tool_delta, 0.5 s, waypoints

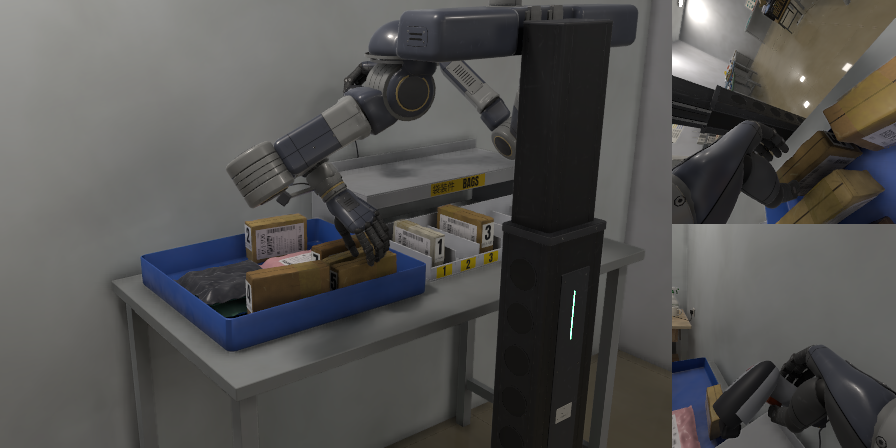R 52 278 1944, -50 82 -26, -85 -41 34, 37, tips 15 17 124, 21 69 125, 4 70 125, -13 69 122, -28 67 109. L 53 541 1490, 28 94 20, -60 0 80, 43, tips 15 -18 124, 21 -76 125, 4 -76 125, -13 -77 121, -27 -79 110. Base. Camera 1461, 0 30 95, 100 1 0

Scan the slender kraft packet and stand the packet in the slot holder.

R500500500500500500485t501530492i500485495m500492497r500495499l500500500 L510502527499501500483t500488500i500511500m500512500r500512500l500510500 B500500500
